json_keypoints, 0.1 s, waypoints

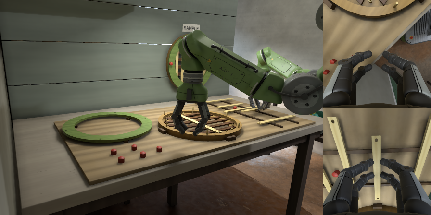R 216 -488 49, 0 0 -100, -57 82 0, 12, tips 18 -14 146, 18 14 146, -18 14 146, -18 -14 145. L 587 4 91, 0 0 -100, -97 25 0, 24, tips 18 20 147, 18 -20 146, -18 -19 146, -18 20 146. Base. Camera 636 739 350, 6 -97 -25, -100 -7 3
{"right": {"points": [215.7, -487.9, 168.8, 225.1, -501.0, 48.8, 206.8, -474.6, 48.8], "thumb": [18.4, -14.2, 145.7], "index": [18.4, 14.0, 145.6], "middle": [-18.4, 13.9, 145.7], "ring": [-18.4, -14.3, 145.4]}, "left": {"points": [587.2, 3.7, 211.2, 566.1, 9.3, 91.2, 608.2, -1.7, 91.2], "thumb": [18.4, 19.8, 146.8], "index": [18.4, -19.7, 146.4], "middle": [-18.4, -19.4, 146.2], "ring": [-18.4, 19.8, 146.3]}, "base": [0.0, 0.0, 0.000]}

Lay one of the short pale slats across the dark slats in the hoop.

{"right": {"points": [273.6, -481.5, 202.0, 277.5, -491.2, 82.0, 269.8, -472.7, 81.9], "thumb": [18.3, 1.1, 138.4], "index": [18.4, -7.6, 135.2], "middle": [-18.4, -8.5, 134.7], "ring": [-18.4, 8.3, 134.7]}, "left": {"points": [586.9, 3.5, 211.2, 566.1, 9.3, 91.1, 608.2, -1.7, 91.2], "thumb": [18.4, 20.3, 146.6], "index": [18.4, -20.3, 146.4], "middle": [-18.4, -19.3, 146.3], "ring": [-18.4, 20.4, 146.3]}, "base": [0.0, 0.2, 0.000]}
